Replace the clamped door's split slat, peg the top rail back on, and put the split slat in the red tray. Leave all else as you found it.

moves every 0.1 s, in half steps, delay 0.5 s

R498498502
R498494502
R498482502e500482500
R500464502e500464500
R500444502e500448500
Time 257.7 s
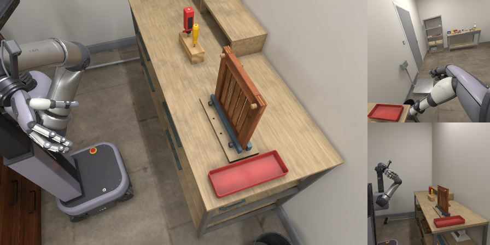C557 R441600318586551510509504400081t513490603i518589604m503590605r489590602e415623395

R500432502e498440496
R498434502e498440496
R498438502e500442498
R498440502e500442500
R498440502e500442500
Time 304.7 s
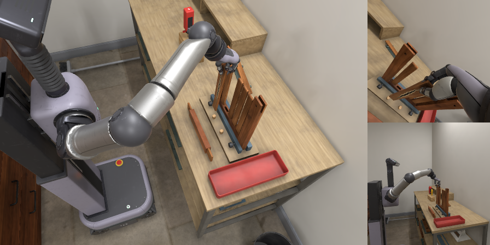C557 R532636390498600508595499530003t513531605i520546606m506547605r492535548e470606316

R498526369520570504500
R501520386510574502500
R502516405504576501500e479556474
R503514419502576498500e490542486
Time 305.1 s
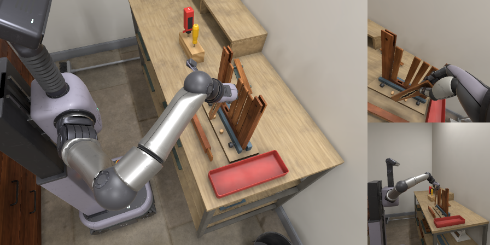C557 R530641366496592539599498515003t513531605i520546606m505547605r492535547e463621288

R505514432503578496500
R505512442503578494500
R507512452503578493500
R508514461504576491500
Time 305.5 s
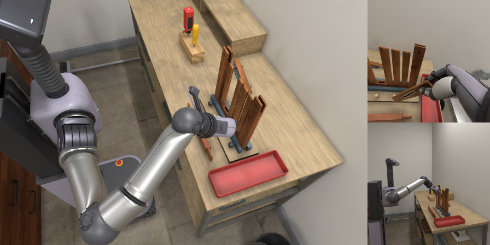C557 R530646344510585551598500480003t513531605i520546606m505547605r492536547e454636275

R510516467506576489500
R521524477509570485500
R538542491512560480500
R554556504512546478500
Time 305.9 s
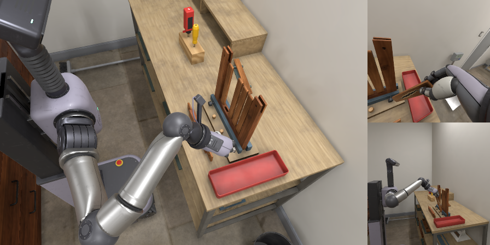C557 R531648332531584544582500442003t513531605i520546606m505547605r492536547e452642273

R561562514510528478500
R554554516510514481500
R538538515507504487500
R522522510504502491500
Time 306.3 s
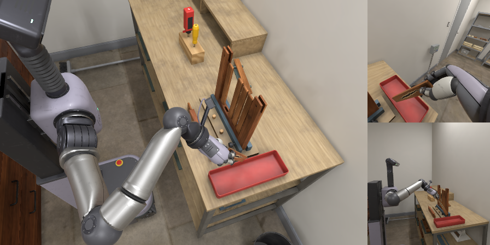C557 R533651326551581530552499414003t513531605i520546606m505547605r492536547e455639275

hold
hold
hold
R500500502
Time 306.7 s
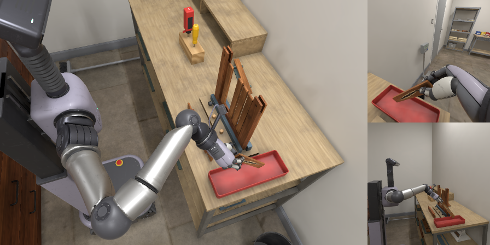C557 R543660326565572523533500406003t513531605i520546606m505547605r492536547e460636279

hold
hold
Ri499494498m499495498r500501500
R500500502
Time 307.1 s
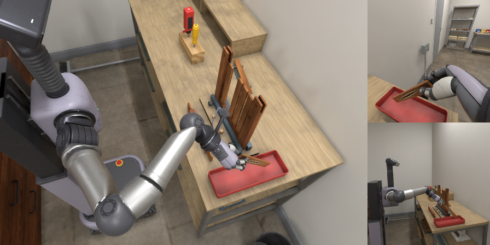C557 R546663327568569524533500405003t513531605i520546606m505547605r492536547e462635280

R501518504500500498500
R507542507501500494500
R511562508502500492500
R510570510502500490500
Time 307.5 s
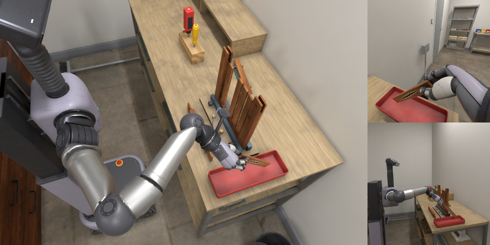C557 R546663327568569524533500405003t513531605i520546606m505547605r492536547e462635280

R501574506501500494500
R489576502500500502500
R476576495498500510500
R467578490494500519500
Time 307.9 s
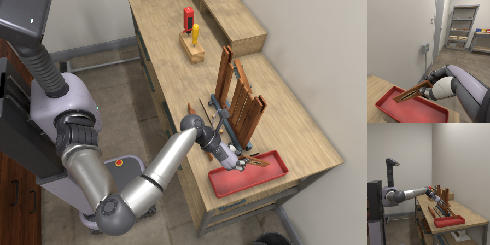C557 R546665328569569524533500405004t513531605i520547606m504547605r492536547e462636281

R465578489491500527500
R467580490487500534500
R473580493487500538500
R480580496484500542500
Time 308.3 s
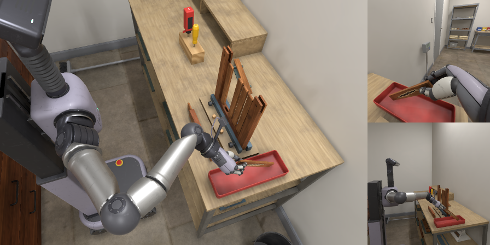C557 R547677329571566524532500405004t513531605i520547606m504547605r492536547e464638281

R488574498486500540500
R496564501487500538500
R502554502490500533500t500512496m500495498
R505544505490500529500
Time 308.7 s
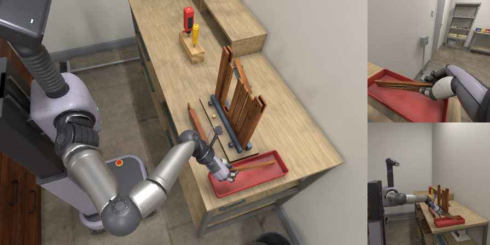C557 R542690327562575522532500405004t513531605i520547606m504547606r492536547e464640281

R503530505
R502516502496500511500
hold
hold
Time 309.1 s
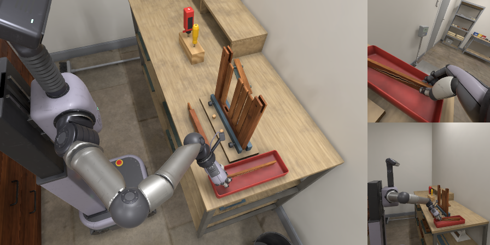C557 R539703326544588515532500405004t513531605i520547606m504547606r492536547e469639286

hold
Rt500509497i499495498m500496498
Rt500504499i500498499m500498499
Rt500499500i500501500m500501500
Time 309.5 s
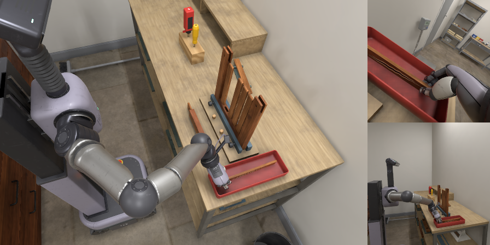C557 R540709326533594512532500405004t513531605i520547606m504547606r492536547e473638291

Rt500498500i500502500m500502500
Rt500497500i500503500m500504500
R500498502t500496500i500504500m500505500
Rt500494500i500508500m500506500r500499503
Rt500496500i500506500r500499504
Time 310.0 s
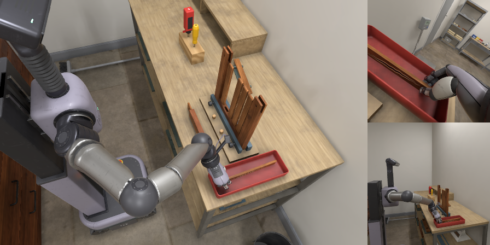C557 R540709326532594511532500405005t513530605i520547606m505547606r492536547e474638291

Rr500499504
Rr500499505
R498496502r500499504
R494476499m501500499r500499504
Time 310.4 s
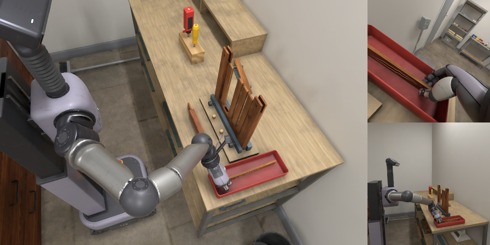C557 R540709326532594511532500405012t513526605i520551606m505552606r492536547e474638291

R490452498
R485428503500498498500i500499500
R481418515498494498500
R474422550497480493500
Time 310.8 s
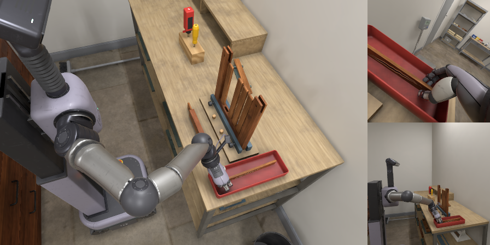C557 R540709326532594511532500405020t513523605i520556606m505555606r492535553e474638291

R468432592496466489500
R462444625494452487500
R458452643495446485500
R455458648495440483500
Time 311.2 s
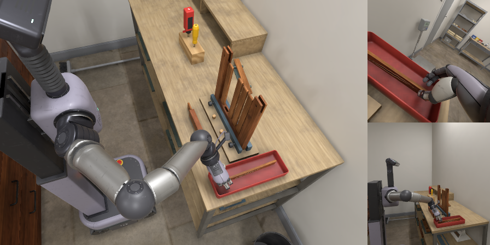C557 R538702326532594512533500406020t513523605i520555606m505555605r492534555e472636289

R453464650495438483500e525470552
R449472649493436482500e526474556
R445478650494432480500
R441484650494430480500
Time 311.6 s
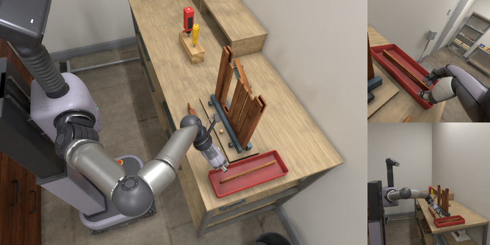C557 R534691340535592516549496413019t513523605i520555606m506555605r492534555e471632290

R437490647494428480500
R435496640494428480500
R434502630494430480500
R449504596497448485500
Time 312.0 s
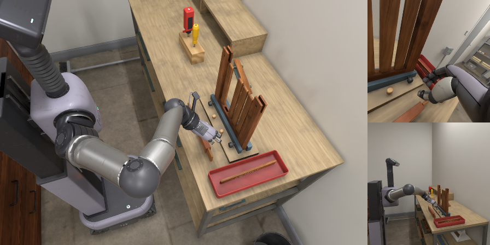C557 R527686364537590525575487435019t513523605i520555606m506555605r492534555e475626298

R469504557
Re507506507
hold
R498498502500498500500
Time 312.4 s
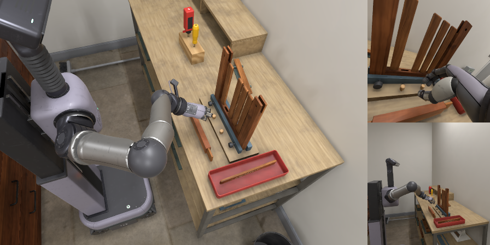C557 R518684387535587535592476468019t513523605i520555606m506555605r492534555e479622309

hold
hold
hold
B502505500
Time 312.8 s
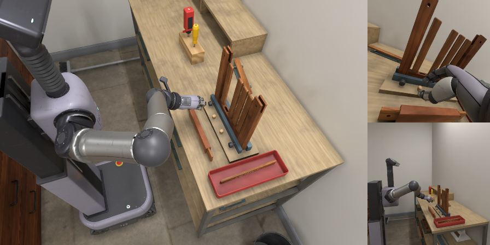C557 R513685397533586540594471485019t513523605i520555606m506555605r492534555e481622315

B506513499
R499500506 B511523498
B515533498
B519541497
B522548497
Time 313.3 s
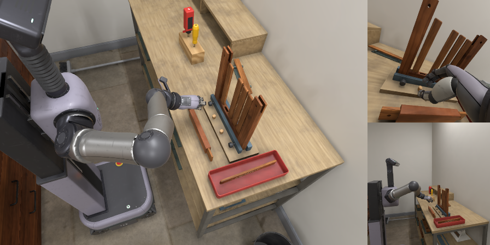C557 R513685397532586540595471486019t513523605i520555606m506555605r492534555e481622314

B525554497
B527558496
B528560496
B528560496
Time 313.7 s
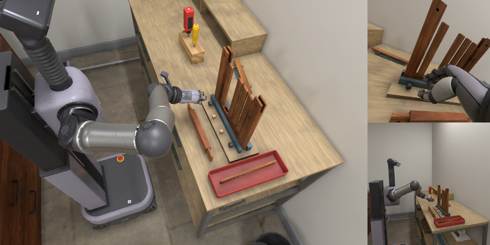C557 R514684406533586540595471485019t513523605i520555606m506555605r492534555e482622324

B528559496
B526557496
B524552496
B521546497
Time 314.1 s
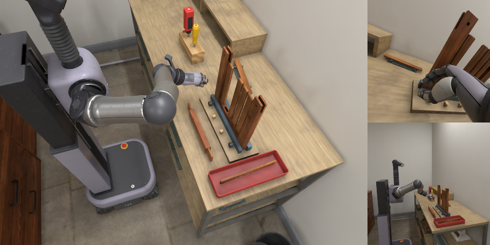C557 R517685430533586540594471484019t513523605i520555606m506555605r492534555e484622348

B518538498
B514530498
B510521498
B505511499
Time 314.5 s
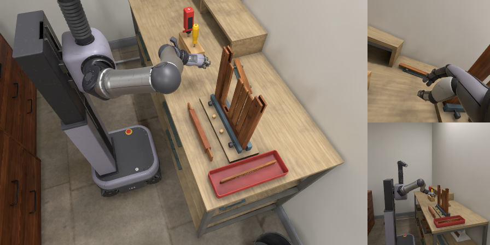C557 R521685456533586539594471483019t513523605i520555606m506555605r492534555e487622375

hold
hold
hold
hold
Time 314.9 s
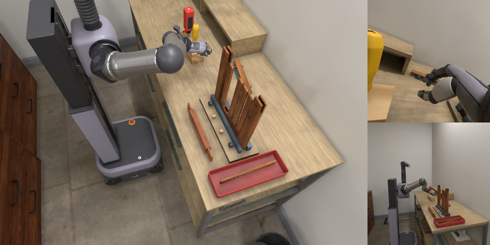C557 R524685474534586539594471482019t513523605i520555606m506555605r492534555e489622393

hold
hold
hold
R533512495492478499500t500496499i500504499m500504500
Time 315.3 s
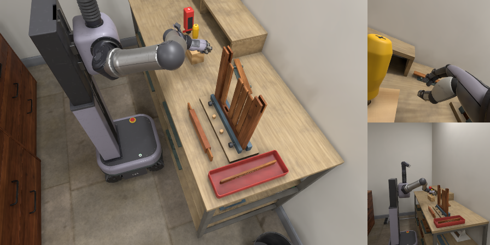C557 R524685477534586539594471482019t513523605i520555606m506555605r492534555e489622396

R568526490484456498500t500489499i500512499m500511500
R600540483472440500500t500489500i500511500m500511500
R615546477461438502500
R623546474450448509500t500497500
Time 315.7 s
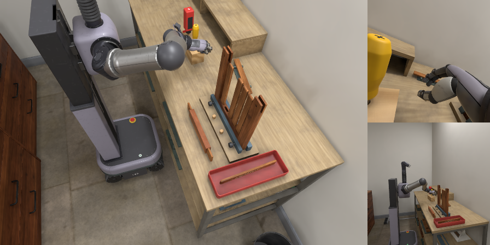C557 R524685477534586539594471482019t513523605i520555606m506555605r492534555e489622396

R630542469441464513500
R637528464439486515500e511454627
R640512461441508515500e519488624
R628500459455522517500
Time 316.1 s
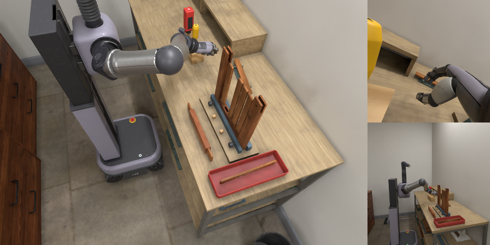C557 R532688475527588538596470500036t513515604i520564605m506564605r492534555e488624391

R607498460471528520500
R578498467483526516500
R550498477492518511500
R526498488495510505500
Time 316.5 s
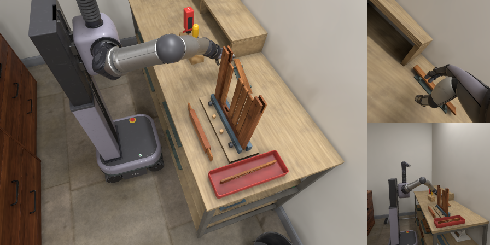C557 R552697469513598515594483529042t513512604i520566606m506567605r492534556e489618403

hold
hold
hold
hold
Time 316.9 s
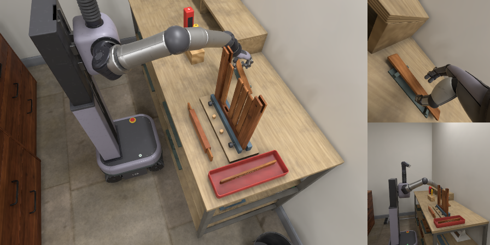C557 R570697462504600494598497519042t513512604i520566606m506567605r492534556e493623415

R496516501
R493534503
R493546503
R495546503
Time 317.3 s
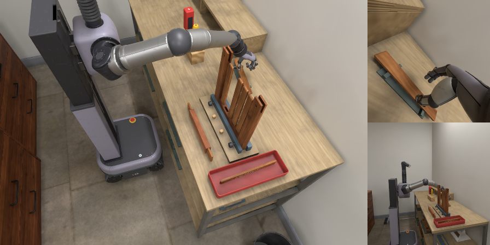C557 R574697460501600491599500515042t513512604i520566606m506567605r492534556e495626417

R497542504
R498536502
R498526502
hold
hold
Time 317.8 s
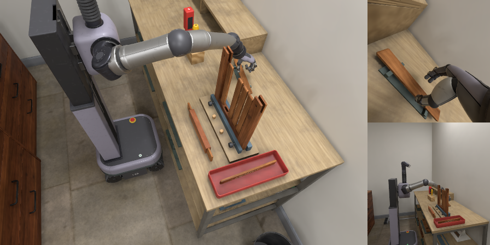C557 R574701460501600491599500515042t513512604i520566606m506567605r492534556e495627417

hold
hold
Rt500505500i500495500m500496500
Rt500506500m500495500
